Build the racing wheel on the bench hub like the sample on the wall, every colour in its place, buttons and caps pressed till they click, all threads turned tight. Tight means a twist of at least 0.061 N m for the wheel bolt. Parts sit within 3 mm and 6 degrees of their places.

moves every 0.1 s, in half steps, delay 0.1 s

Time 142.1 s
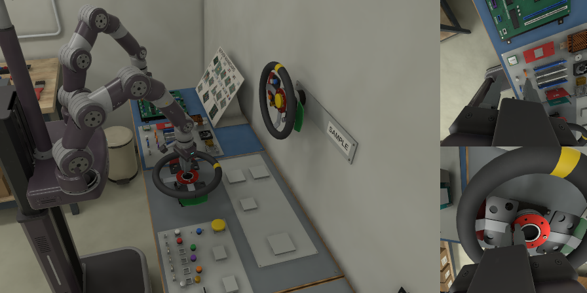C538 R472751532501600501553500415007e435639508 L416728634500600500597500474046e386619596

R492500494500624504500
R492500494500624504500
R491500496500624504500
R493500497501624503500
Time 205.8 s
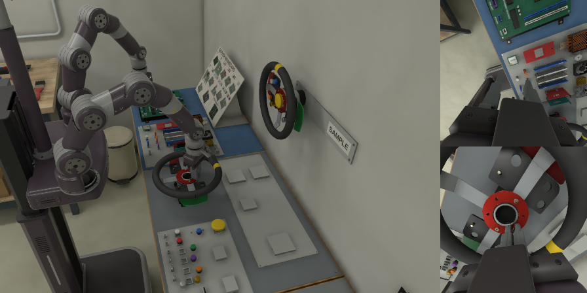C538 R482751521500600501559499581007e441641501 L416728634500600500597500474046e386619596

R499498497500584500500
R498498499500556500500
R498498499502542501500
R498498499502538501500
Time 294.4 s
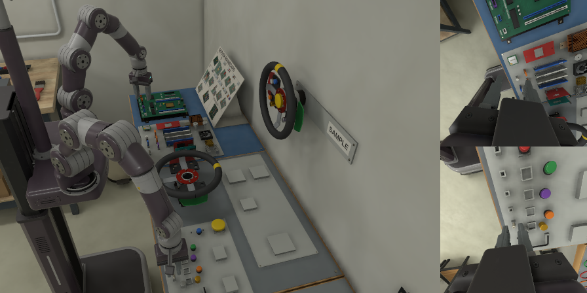C538 R467764422500600500597500526020e438647442 L416728634500600500597500474046e386619596

R497516501
R498514499
R498508499
R497504501
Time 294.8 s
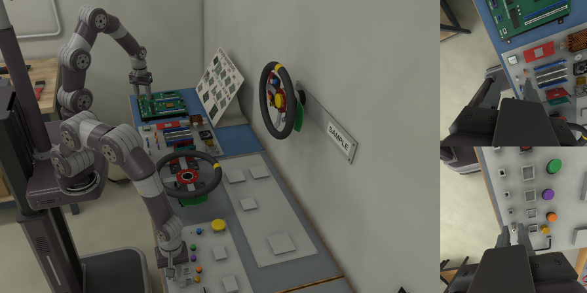C538 R467767422500600500597500526020e439649442 L416728634500600500597500474046e386619596

R497502501
hold
hold
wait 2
R498498499500500500480
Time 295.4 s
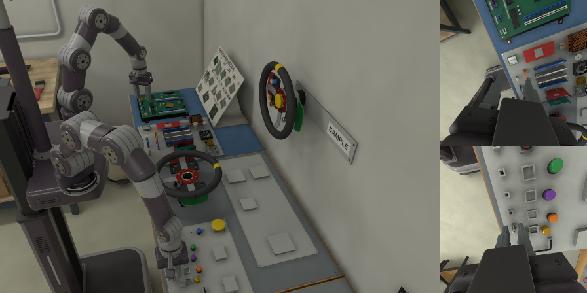C538 R467767422500600500597500526020e439650441 L416728634500600500597500474046e386619596

hold
hold
hold
R497492501
R497482501
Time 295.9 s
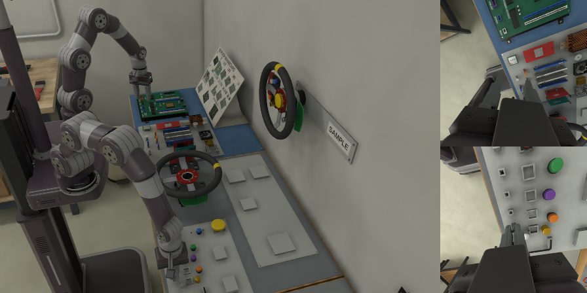C538 R467767422500600500597500526007e439649441 L416728634500600500597500474046e386619596

R497462501
R498436506
R498416521500494500500
R498408542502482501500
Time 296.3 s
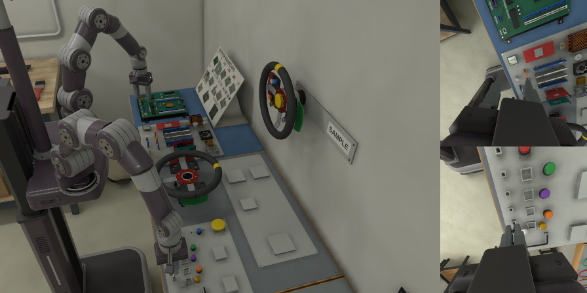C538 R467758423500600499597500526007e435641446 L416728634500600500597500474046e386619596

R497416570502466501500
R497434596502452501500
R499450614502444501500
R498462625502440501500
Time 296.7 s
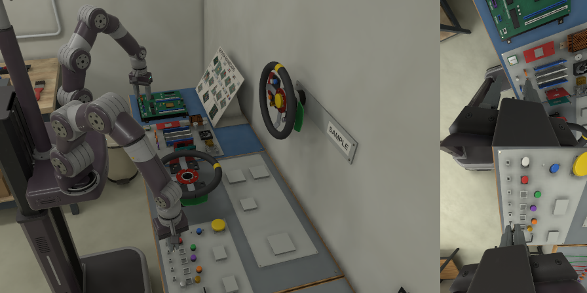C538 R467742438500600499586500551007e428629459 L416728634500600500597500474046e386619596

R497468628502438501500
R495470628502438501500
R495472628504438502500
R495476628504440502500
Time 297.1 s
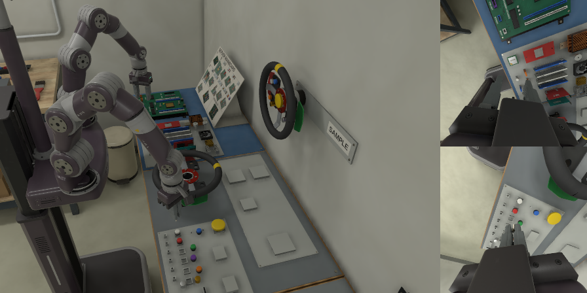C538 R467735464500600498557501582007e424624473 L416728634500600500597500474046e386619596

R494484630504440502500
R496492630503438499500
R496500630503438499500
R497504628504438502500
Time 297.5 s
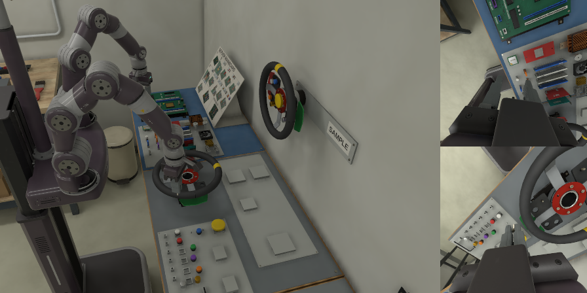C538 R467733491500600498516502599007e423623485 L416728634500600500597500474046e386619596

R497514618504446502500
R496528600504456500500
R496540572503472499500
R498546542
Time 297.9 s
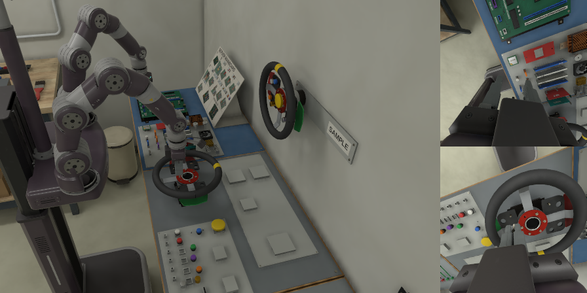C538 R467737513500600499481501598007e427628496 L416728634500600500597500474046e386619596

R497540518502496501500
R498526506
R498512499
hold
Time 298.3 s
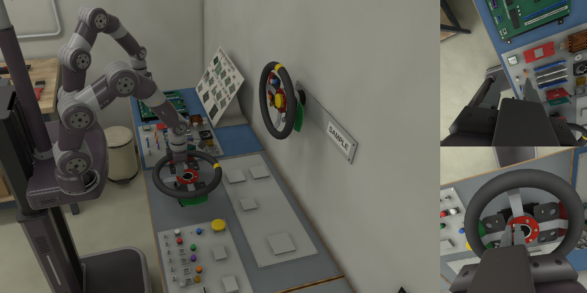C538 R467744517499600500478500598007e430631498 L416728634500600500597500474046e386619596

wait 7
R499500497
hold
hold
R499498497
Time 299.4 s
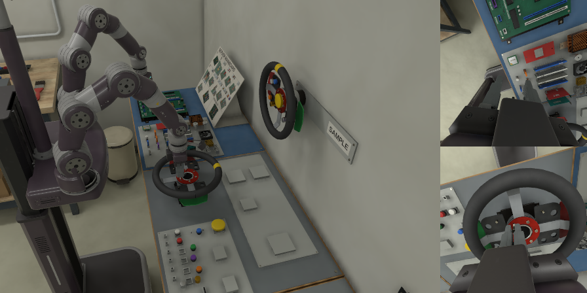C538 R467744517500600500478500598007e430632498 L416728634500600500597500474046e386619596

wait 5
R500500496501500498500
R500502496
R500506496
R499508497
R501510498
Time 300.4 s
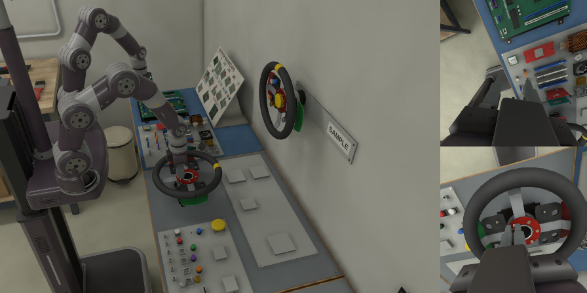C538 R467746517500600500478500598007e431632498 L416728634500600500597500474046e386619596

R498510499
R498510499
R499508497
R499508497
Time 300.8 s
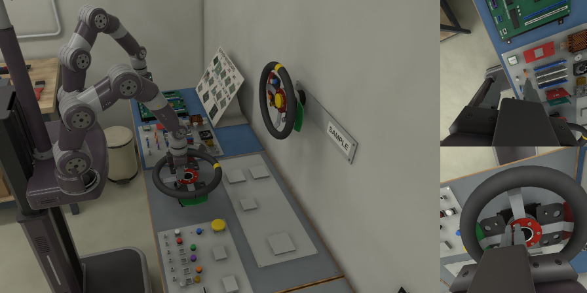C538 R467748517500600500478500598007e432634499 L416728634500600500597500474046e386619596

R499510497
R498510499
R498508499
R499496497
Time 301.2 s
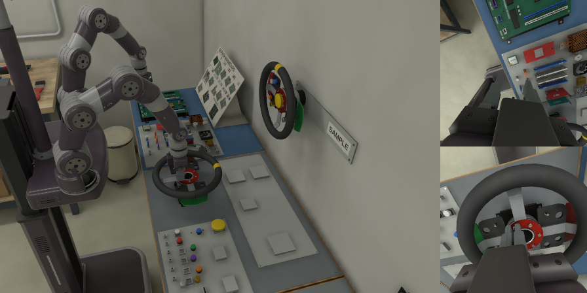C538 R467750517500600500478500598007e433635499 L416728634500600500597500474046e386619596

hold
hold
hold
hold
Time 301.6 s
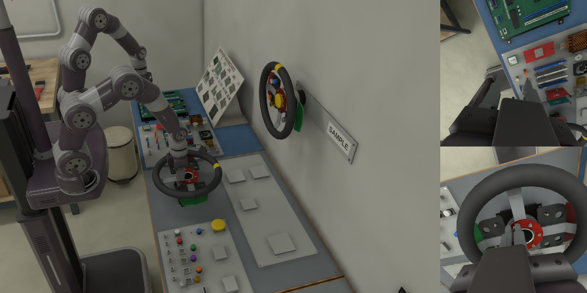C538 R467749517500600500478500598007e432635499 L416728634500600500597500474046e386619596

hold
R497496497
R497492497
R499486497
R499482497
R498480499
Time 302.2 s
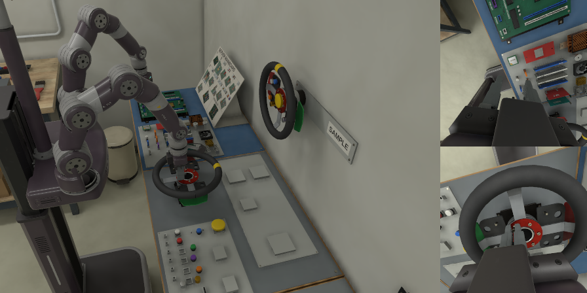C538 R467748517500600500478500598007e432634499 L416728634500600500597500474046e386619596

R498484499
R498488499
R501492498
hold
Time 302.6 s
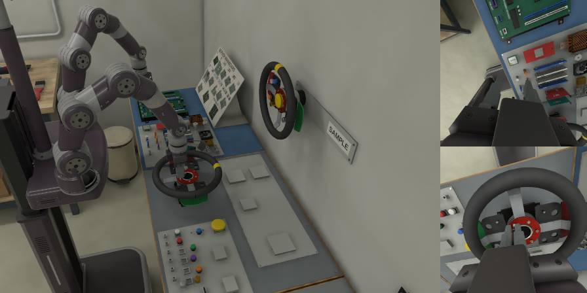C538 R467745517500600500478500598007e430632498 L416728634500600500597500474046e386619596

R499498497
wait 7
R501500498
R501502498
R501506498
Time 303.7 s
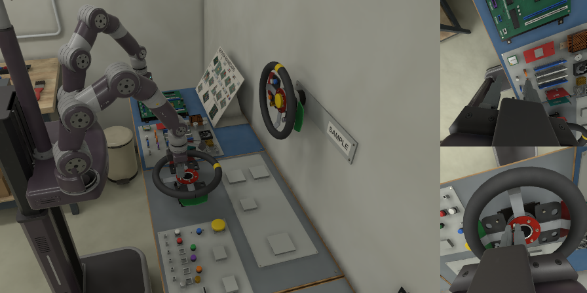C538 R467745517500600500478500598007e430632498 L416728634500600500597500474046e386619596

R499508497
R499510497
R497510497
R497498497
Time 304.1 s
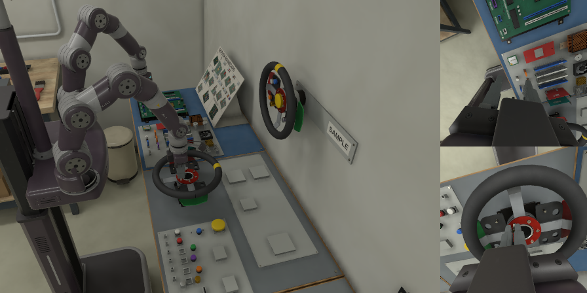C538 R468746517501600500478500598007e431632498 L416728634500600500597500474046e386619596

R497498497
hold
hold
hold
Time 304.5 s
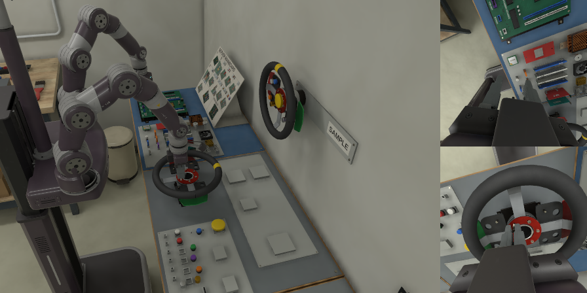C538 R468746517500600500478500598007e431632498 L416728634500600500597500474046e386620596

hold
hold
R498496499
R498494499
R499492497
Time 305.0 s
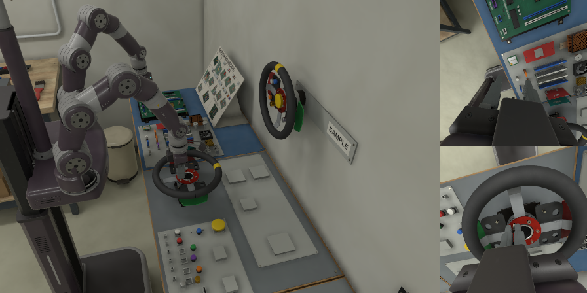C538 R467746517500600500478500598007e431632498 L416728634500600500597500474046e386619596

R499494497
R499496497
hold
hold
hold
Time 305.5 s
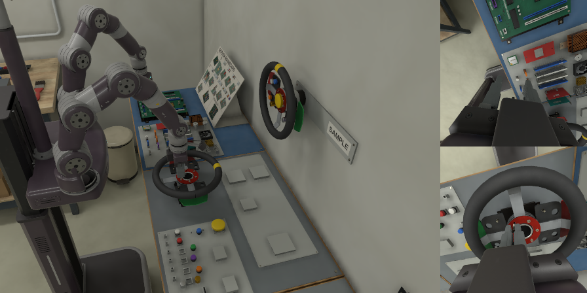C538 R467745517500600500478500598007e430632498 L416728634500600500597500474046e386619596

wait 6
R498500499
R496502498499500502500
R496506498
R498508499
R499510497
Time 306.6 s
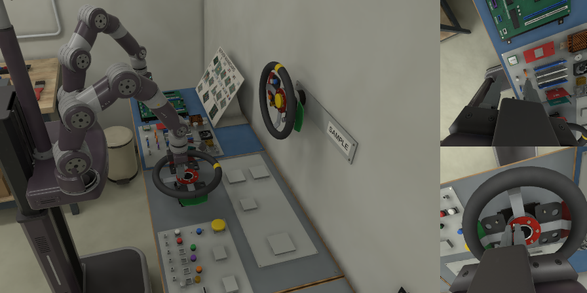C538 R467746517499600500478500598007e431633499 L416728634500600500597500474046e386619596

R499510497
R499508497
R499508497
R499508497
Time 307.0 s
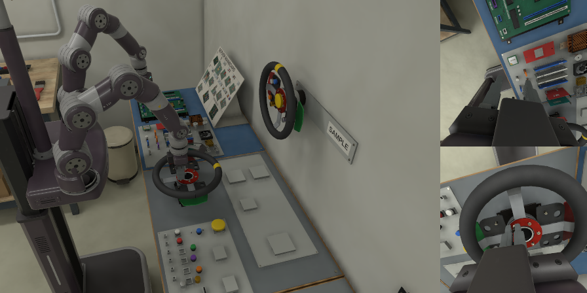C538 R467748517499600500478500598007e432634499 L416728634500600500597500474046e386619596

R498510499
R496510498
R496508498
R496508498
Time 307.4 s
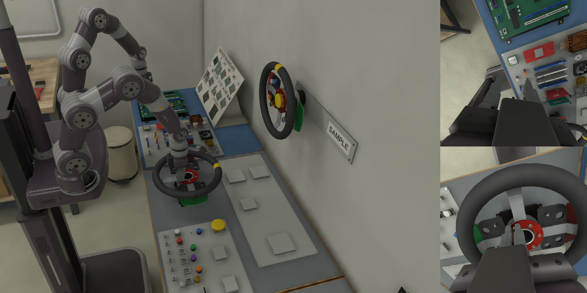C538 R467750517500600500478500598007e433635500 L416728634500600500597500474046e386619596

hold
R496504498
R499498497
hold
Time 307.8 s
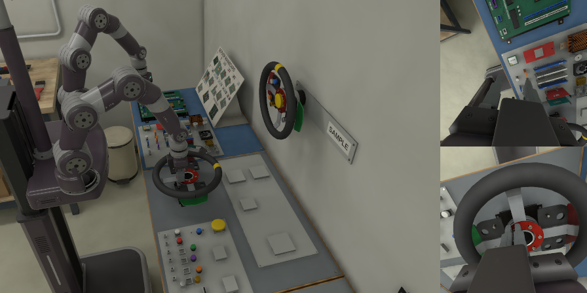C538 R467751517500600500478500598007e433636500 L416728634500600500597500474046e386619596

hold
hold
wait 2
R499498497500550500500
R499500497500600500500
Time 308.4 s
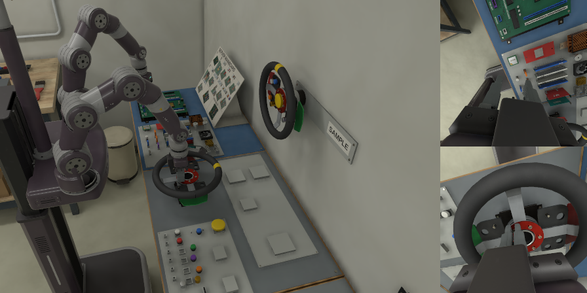C538 R467751517499600500481500598007e434636500 L416728634500600500597500474046e386619596

R499500497500622500500
R499500497500622500500
R499500497500622500500
R497500497500622500500
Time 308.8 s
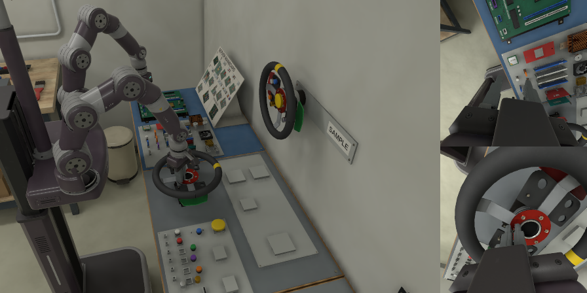C538 R467751517500600500571500570007e434636500 L416728634500600500597500474046e386619596

R497500497499624502500
R498500495499624502500
R498500495499624502500
R497500497500624500500
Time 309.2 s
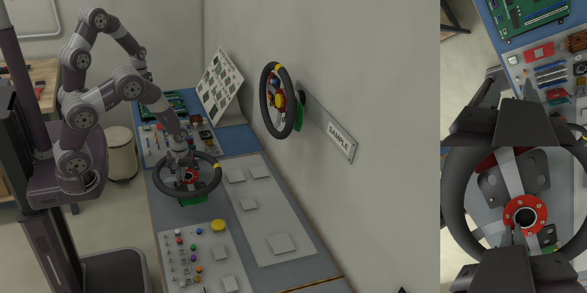C538 R467751518500600500599500489007e434636500 L416728634500600500597500474046e386619596

R497500497500624500500
R497500497499624502500
R495500496501624503500
R495500496502622501500
